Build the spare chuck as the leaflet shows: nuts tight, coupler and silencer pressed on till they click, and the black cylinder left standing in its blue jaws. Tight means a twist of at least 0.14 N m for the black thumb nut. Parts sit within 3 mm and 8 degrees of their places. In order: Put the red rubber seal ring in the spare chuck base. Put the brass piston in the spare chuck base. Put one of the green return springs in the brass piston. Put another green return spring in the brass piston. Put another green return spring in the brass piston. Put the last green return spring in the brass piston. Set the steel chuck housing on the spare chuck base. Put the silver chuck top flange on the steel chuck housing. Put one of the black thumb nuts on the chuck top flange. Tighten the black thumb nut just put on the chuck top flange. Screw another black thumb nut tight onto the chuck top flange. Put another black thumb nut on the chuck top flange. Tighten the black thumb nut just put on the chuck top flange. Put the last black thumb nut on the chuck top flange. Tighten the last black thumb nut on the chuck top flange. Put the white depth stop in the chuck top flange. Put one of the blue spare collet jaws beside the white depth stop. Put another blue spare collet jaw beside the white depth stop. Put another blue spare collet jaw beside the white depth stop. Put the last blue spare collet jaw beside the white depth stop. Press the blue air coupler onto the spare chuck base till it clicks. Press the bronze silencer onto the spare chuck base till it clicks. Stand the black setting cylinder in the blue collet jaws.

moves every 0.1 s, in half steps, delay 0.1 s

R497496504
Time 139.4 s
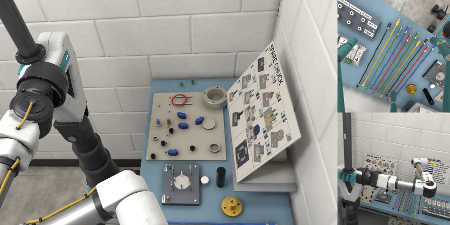C550 R473712302500600500505500600175t500404700i583548700m417548700e383651290

hold
hold
R499498503
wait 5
R497494504
R497484504t500506500i495497500m505497500
R498474508t500512500i490494500m510494500
R501468518t500511500i490494500m510494500
R503468535500498500500t500511500i491495500m509495500
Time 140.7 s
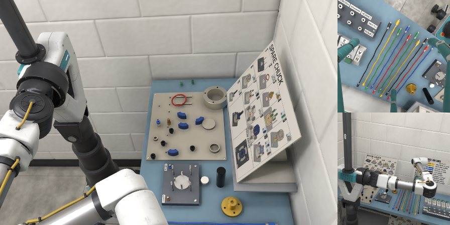C550 R473711302500600500505500600165t500411700i577544700m423544700e383651290

R506482556500496500500t500511500i490495500m510495500
R509498575500494500500t500511500i491495500m509495500
R511514592500492500500t500511500i491495500m509495500
R513524602500488500500t500511500i491494500m509494500
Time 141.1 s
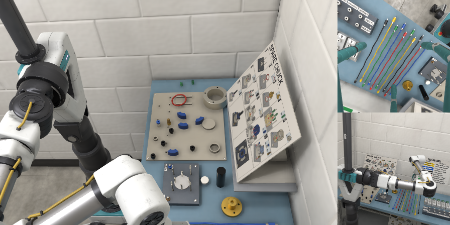C550 R474708309500600500503500600135t500427700i564537700m436537700e386653289

R513528611500486500500t500511500i491494500m509494500
R514530613500484500500t500511500i490494500m510494500
R514530613500484500500t500511500i490495500m510495500
R514530613500484500500t500511500i490495500m510495500
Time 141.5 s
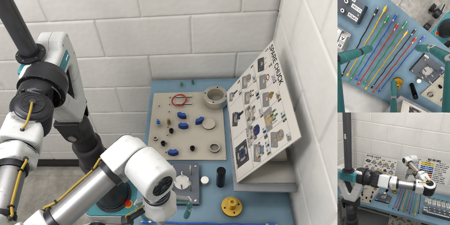C550 R476712324500600500497500600110t500440700i554531700m446531700e395657289

R514530613502482499500t500512500i490494500m510494500
R514530613502482499500t500512490i490494495m510494495
R514532613502480499500t500512479i490494485m510494485e578538521
R512532614500480500500t500512471i490494474m510494474e582538526
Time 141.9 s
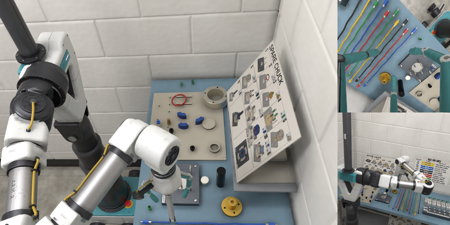C550 R479718345500600500485500599074t500458697i538522698m462522698e409664291

R514530613500478500500t500511480i490494475m510495475
R514530613500478500500t500509491i491495485m509495485
R514530613500478500500t500502498i498499494m502499494
R512532614500478500500t500503500i498499499m502499499
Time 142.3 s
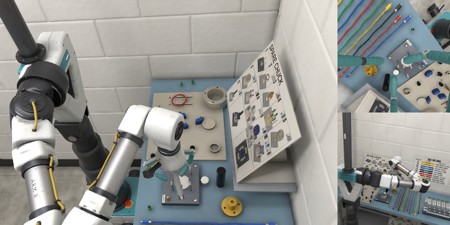C550 R482724364500600499473501596041t500474668i523513669m477514669e425672297

R510530615502478499500t500503499i497498499m503498499e581522549
R508532614502478499500t500507497i492496497m508495497e578516551
R505530613502476499500t500501499i499499499m501499499e576502552
R503530614500476500500t500498501i502501501m498501501e577504558
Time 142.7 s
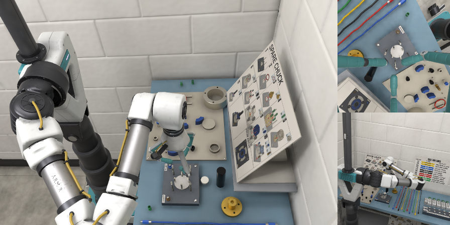C550 R485729383500600500461500592030t500479666i519511666m481511666e441677307

R502530613500476500500e574510565
R500530614500476500500e571514568
R496532614502476499500e568504570
R493530613502476499500e565502574
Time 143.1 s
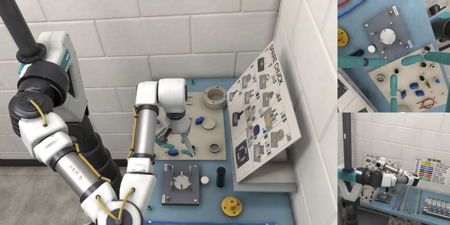C550 R485735402499600499449500586034t500477667i520512667m480512667e455679319

R491530612502478499500e559510579
R489530613502478499500e555522588
R487532614500478500500e551526589
R486532612500476500500
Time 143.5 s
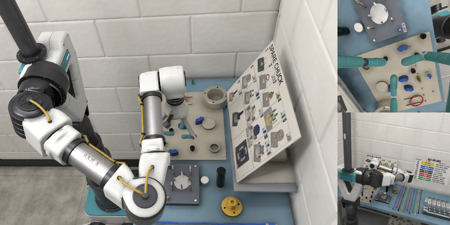C550 R485740421500600500438500578034t500477667i520512667m480512667e467680333

R486532612502478499500
R486530612501478497500
R484530613502478499500
R484530613502478499500
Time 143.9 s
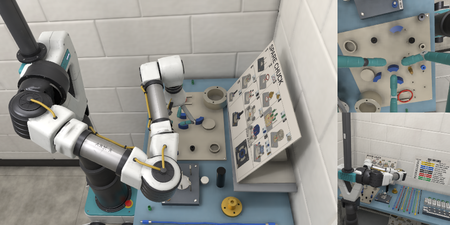C550 R483746440499600499428500569034t500477667i520512667m480512667e475685350

R484532613502480499500
R484532613502482499500
R484532613499482498500
R486530612500484500500
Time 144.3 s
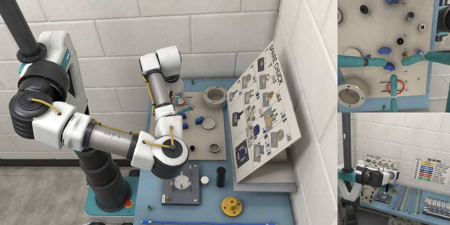C550 R480752459500600500420500560034t500477667i520512667m480512667e479688368

R486530612502484499500
R486530612502486499500
R484532609501486497500
R487532605501488497500
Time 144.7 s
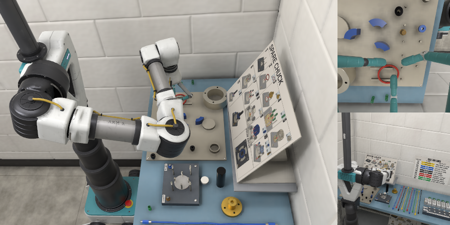C550 R478757477499600499415500552034t500477667i520512667m480512667e480690387

R488536591502490499500
R491538571502492499500
R493536545
R496532525
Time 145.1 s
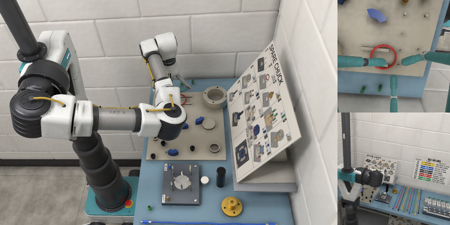C550 R477763493500600499411500546034t500477667i520512667m480512667e478692402

hold
R497510504
hold
hold
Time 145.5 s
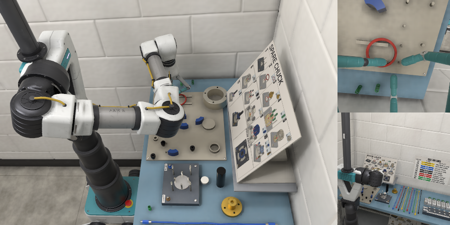C550 R476768496500600500411500545034t500477667i520512667m480512667e477694405

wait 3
R496496502
hold
hold
R496508500t500505500i496498500m504498500
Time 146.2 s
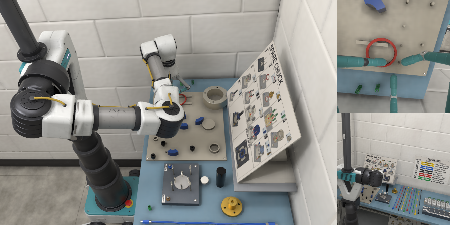C550 R476768496500600500411500546034t500477667i520512667m480512667e477694405

R496520500500498500500
R496538500t500505500i496498500m504498500
R497546499t500502499i498499499m502499499
R497544499t500508495i491495495m509495495
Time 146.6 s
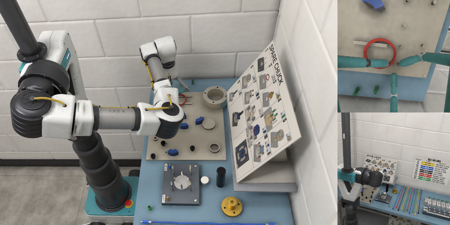C550 R476771496500600500411500545025t500482667i517510667m483510667e476695405

R496536500t500501499i498499499m502499499
R498522501t500505498i494496498m506496498
Rt500496503i503502503m497502503
hold
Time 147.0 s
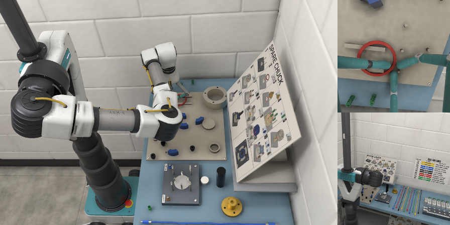C550 R476777496500600500411500545014t500487665i511507665m489507665e475699405

Rt500496503
Rt500497503
Rt500497502i501500501m498500501
Rt500503502i497498501m503498501
hold
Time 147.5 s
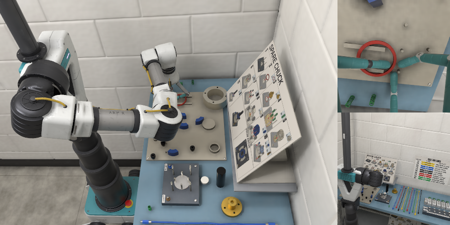C550 R476777496500600500411500545018t500486666i514508667m486508667e475699405

Rt500504501i496498500m504498500
Rt500504501i496497500m504497500
Rt500504501i496497500m504497500
Rt500499501i499500500m500499500
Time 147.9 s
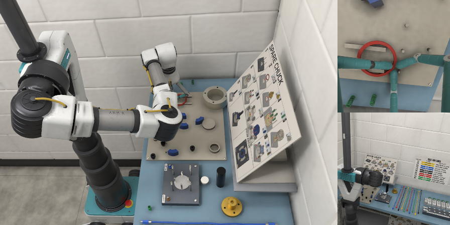C550 R476777496500600500411500545008t500491667i509505667m490506667e475698405

Rt500501499i497499498m502499498
Rt500503498i495497497m504498497
R496500502i497497498
R496494502i497497498m504497498
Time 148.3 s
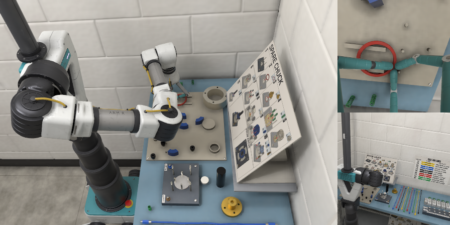C550 R476777496500600500411500545005t500492666i507505667m491505667e475699405

R496488502
R498480501
R497472499
R499464498
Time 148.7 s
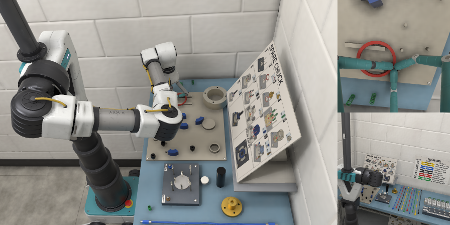C550 R476776496500600500411500545004t500492666i506505667m492505667e475698405

R499446494
R500426487
R500406470498504501500
R500392454497506499500
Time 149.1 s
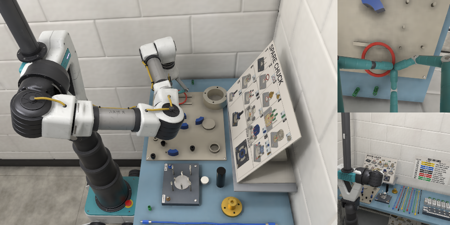C550 R476768495500600500411500545003t500492666i506504666m493504667e477695403

R500390434497510499500t500504498i499497499m503497498
R502400412497510499500i498497499m504497498e529436420
R502424392497512499500t500505497i497496499m505496497e527430399
R504448377497512499500t500506497e518442383
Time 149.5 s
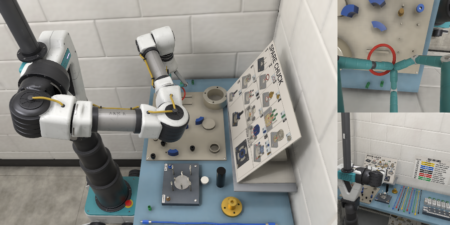C550 R476751485501600500413501549002t500492666i506504666m494504666e481687394

R502470369497514499500
R502486365497514499500
R502494365496516497500
R502498365495516498500
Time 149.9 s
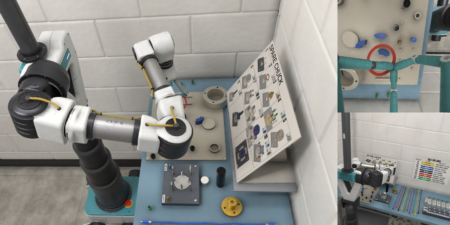C550 R477744464502600499417502555002t500492666i505503666m494504667e482680373

R502498367495516498500
R504498366495514498500
R504498366496514497500
R503500364496514497500
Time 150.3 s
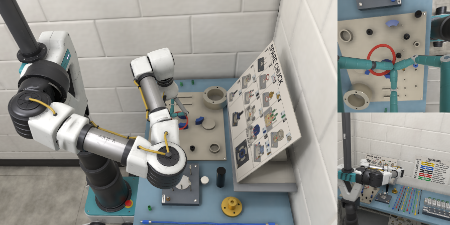C550 R478744440503600497422504563002t500492666i505503666m494504667e477679351

R502502365496514497500
R502508367496514497500t500507496i497495499m505495497
R503520371497512499500
R503538380497512499500
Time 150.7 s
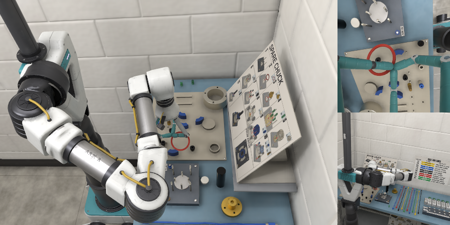C550 R479744417505600495428506569002t500492667i505503666m494504667e465677330

R501556397497510499500
R501570418496508497500
R500570445
R501558468
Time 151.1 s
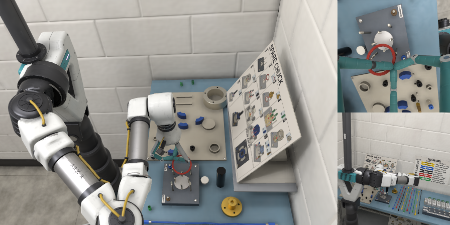C550 R479753398505600494432507573002t500492667i505503667m494503667e451679315

R500540487
hold
hold
hold
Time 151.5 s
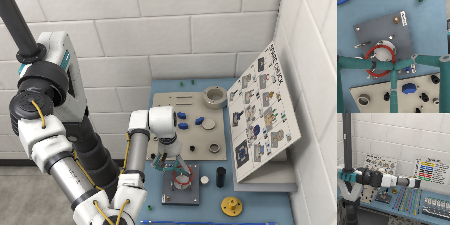C550 R480761393505600493433508573001t500492666i505503667m494504667e447682312

R496498502
R496494502i498495498m504495497
R498488501499502498500
R499484503494504497500
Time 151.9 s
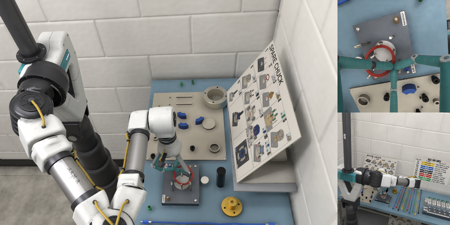C550 R480760393505600493433509573001t500492667i506503667m494504667e446682312

R497484504483508493500
R497488504474512489500e545502541
R499492503466516487500e557506555
R499494503465516485500e561500562
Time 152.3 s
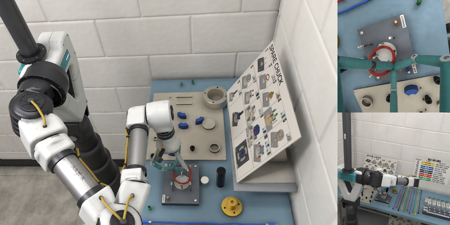C550 R480758392509598483437518575001t500492667i506503666m494503666e450683315

R499496503471512488500t500508494i499496499m502495498e553488551
R499494503479508491500
hold
R498496501
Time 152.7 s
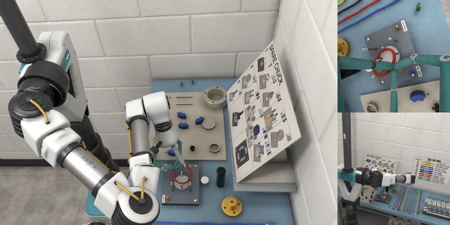C550 R480757392513593467444534575001t500492667i506502666m495504666e460682325

hold
hold
hold
R498496501e500488496
R500494500e503478496
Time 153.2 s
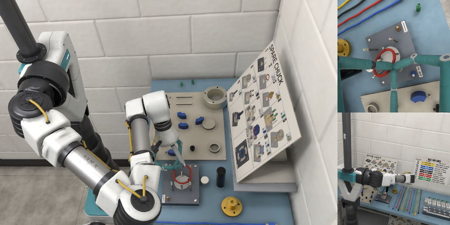C550 R480757391514593466444535575001t500492667i506502666m495504666e461681326

R500490500e504470495
R502486499e503472496
R504486498i498498500m501494499e501474493
R505484497e500472491
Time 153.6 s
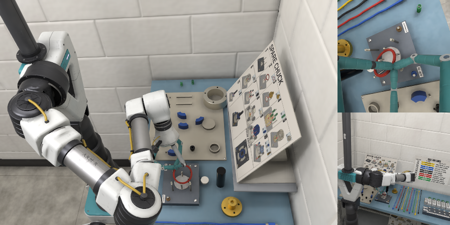C550 R480756391514593466444535575001t500492666i506501666m495504666e462678326

R505486497e498478492
R505486497e498476492
R504486498e498478492
R504484498e499476494
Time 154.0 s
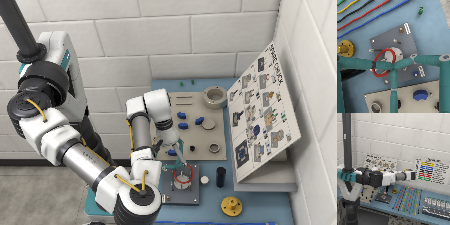C550 R482754390514593466444535575001t500492666i506502666m494504666e463674325

R504484498e498476492
R502484499e498476492
R502484499
R500484500
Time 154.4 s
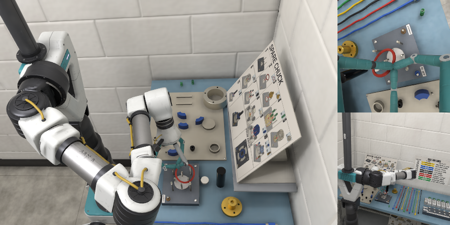C550 R483752389514593466444535575001t500492666i506502666m494504666e463670325

R500482500
R498482501
R499484503
hold
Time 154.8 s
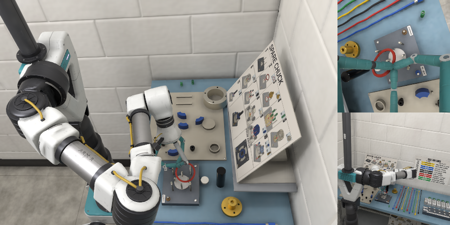C550 R483749389514593466444535575001t500492666i506502666m494504666e463667324

hold
hold
R499488507e502482499
R501478515500498500500e509468509
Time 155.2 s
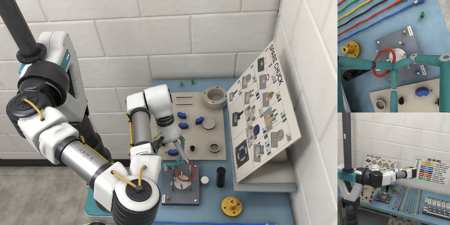C550 R483748389514593466444535575001t500492666i506502666m494504666e463667324

R507478535500492500500e522460524
R513484557501484502500e532472542
R521492580502470504500e541482558
R526496602504458503500
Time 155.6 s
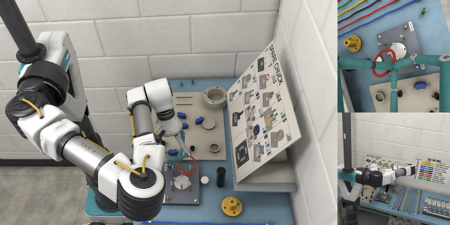C550 R485746395515593467440535572001t500492666i506502666m494504666e467662328

R530498614503446501500
R531500620503438501500
R529508621502434499500
R528520614501434497500
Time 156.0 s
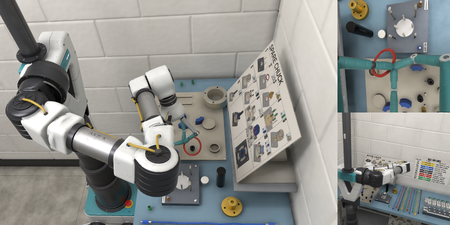C550 R490746412522594473423533554001t500492666i506502666m494504666e475661342

R523540597501442497500
R518556575500452496500
R511570549500460496500
R504576532500468496500e498558513
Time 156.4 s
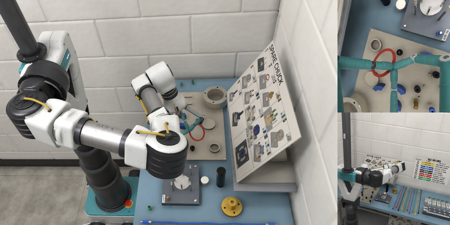C550 R496753430531594483409534522001t500492666i506502666m494504666e480664353

R502568520501480497500
R500554512
R498534505
R497524504500498500500
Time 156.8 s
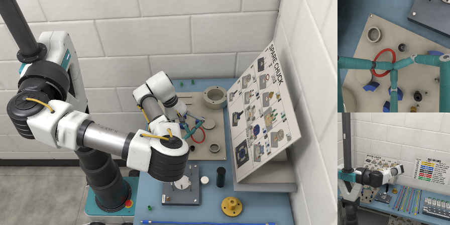C550 R496764434534593487407535511001t500492666i506502666m494504666e480672356

R495518503503494505500
R491518505503492510500t500509494i498499500m502493498
R491516505504490516500
R489514506505488518500
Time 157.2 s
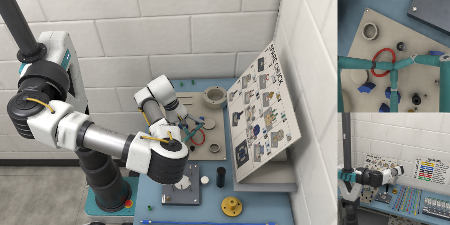C550 R496767434532594488406533509001t500492666i506502667m494504667e479674355

R491512505505488518500
R493512504505488518500
R493514504503488519500t500506496i500499500m502495497
R494514506503488519500t500505497
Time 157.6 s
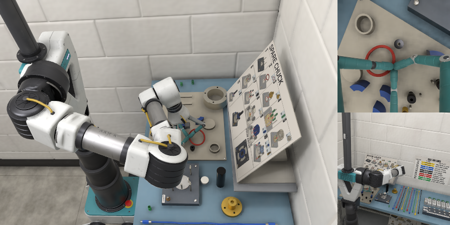C550 R494771435522597493402522503001t500493666i505503667m493504668e478674353

R494514506505488518500t500505497
R495514503505488518500t500505497
R495516503505488518500
R496516502505488518500
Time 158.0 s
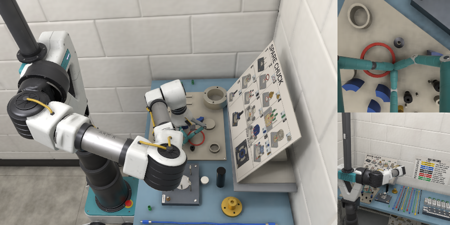C550 R492773436511599497401511496001t500494665i505503667m493505668e478674351

R496516502505488518500
R498516501504488516500t500504499i500499501
R498514501502492512500
R499510503m504494494
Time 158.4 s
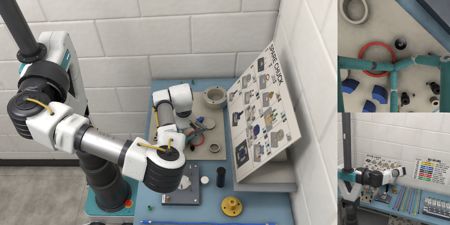C550 R491776436503600500401503490001t500494664i505503666m493505669e477675350

Rt500502500
R496504502
hold
Rm505494494
Rt500501501
hold
Ri500500501m503497497
R496502502t500501500i499500500m499500500
Rt500499500i501500500m499501500
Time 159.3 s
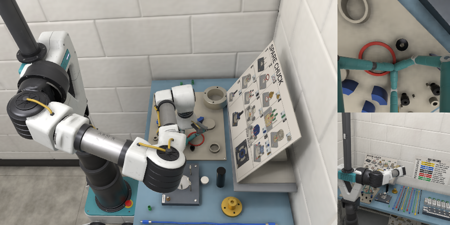C550 R491777436500600500401500488001t500494664i505504665m493505669e477675350

Rt500498500i502501500m498501500
Rt500497500i503501500m497501500
Rt500496501i503502501m496502500
Rt500495501i504502501m495503501
Ri504503501m495503501
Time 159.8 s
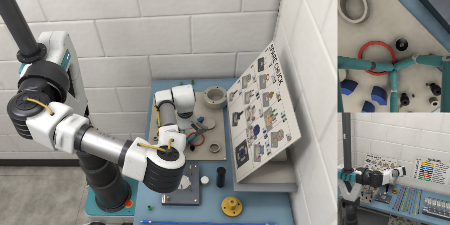C550 R491777436500600500401500488006t500492664i507504665m490506668e477675350

Rt500499500
Rt500501500m497502502
Ri500499500m497502502
Ri499499500
R499498503t500497501i503501501m494504502
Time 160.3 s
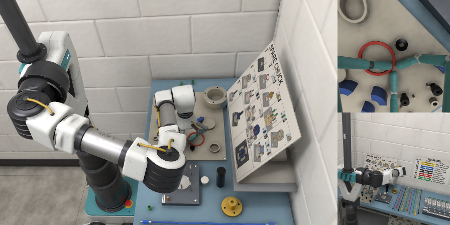C550 R491777436500600500401500488013t500489664i511507666m487508668e477675350

R499492503t500490502i508505501m489506501
R499486503t500490502i508505501m489506501
R500478504i505503501m492504500
R501474506t500497501m501499499
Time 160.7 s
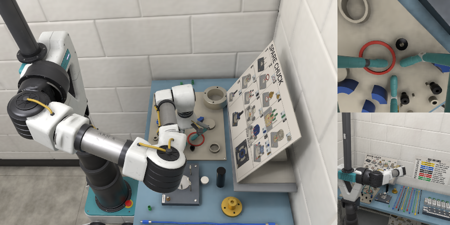C550 R491776436500600500401500488033t500479667i518511667m476514669e477675350

R501480506m505497499
Ri501500500m505497499
hold
hold
